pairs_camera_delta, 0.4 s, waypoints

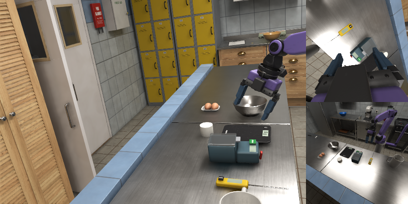R 332 21 923, -24 86 45, -69 -48 55, 94. Camera 634, -16 -93 -32

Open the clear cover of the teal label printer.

position x=+49 y=+32 z=+78 rotation rx=-7.1 ry=+22.9 rz=+19.9
